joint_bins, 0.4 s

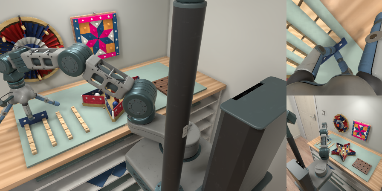R joints -26 -17 51 53 0 76 44, 586 421 59, 0 0 -100, 100 -3 0, 0, tips 0 -8 158, 124 0 138, 0 11 158, -124 0 138. Torso joints 555. Base. Camera -294 425 630, 68 -49 -55, -59 -81 -1

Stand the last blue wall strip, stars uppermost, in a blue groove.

127 137 110 116 130 158 133 0 128 147 114 121 128 133 128 101 107 135 128 133 128 128 128 128
